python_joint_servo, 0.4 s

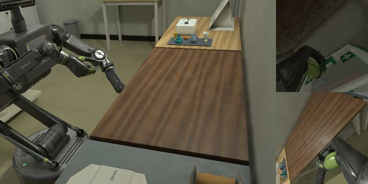R joints 83 61 -66 125 70 -60 148, 492 -114 942, 33 90 -27, 66 -43 -62, 10, tips 15 29 125, 15 63 125, 6 44 75, -10 40 66, -21 39 59. L joints 62 8 -113 37 -26 -38 135, 725 120 550, 62 0 -78, -78 -1 -62, 7, tips 15 -35 123, 24 -57 125, 5 -57 124, -10 -43 56, -22 -42 51. Torso joints 215. Base. Camera 1037 -1086 1396, -30 82 -49, 95 30 -6
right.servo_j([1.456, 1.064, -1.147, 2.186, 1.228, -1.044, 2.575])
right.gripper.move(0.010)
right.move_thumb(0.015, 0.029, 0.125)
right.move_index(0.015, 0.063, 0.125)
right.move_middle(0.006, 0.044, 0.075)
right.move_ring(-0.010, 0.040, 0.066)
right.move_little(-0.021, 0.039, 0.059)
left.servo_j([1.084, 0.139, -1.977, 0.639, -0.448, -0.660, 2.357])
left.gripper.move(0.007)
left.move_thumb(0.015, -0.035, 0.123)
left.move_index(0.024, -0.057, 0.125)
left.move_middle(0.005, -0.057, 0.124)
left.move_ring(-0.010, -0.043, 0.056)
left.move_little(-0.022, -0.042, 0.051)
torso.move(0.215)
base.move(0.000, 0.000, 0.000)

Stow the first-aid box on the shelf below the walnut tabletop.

right.move_index(0.015, 0.064, 0.126)
right.move_middle(0.006, 0.044, 0.074)
right.move_little(-0.021, 0.039, 0.060)
left.servo_j([1.079, 0.132, -1.977, 0.623, -0.454, -0.652, 2.364])
left.gripper.move(0.000)
left.move_thumb(0.016, -0.047, 0.119)
left.move_index(0.023, -0.050, 0.122)
left.move_middle(0.006, -0.051, 0.122)
left.move_ring(-0.010, -0.044, 0.055)
left.move_little(-0.021, -0.042, 0.051)
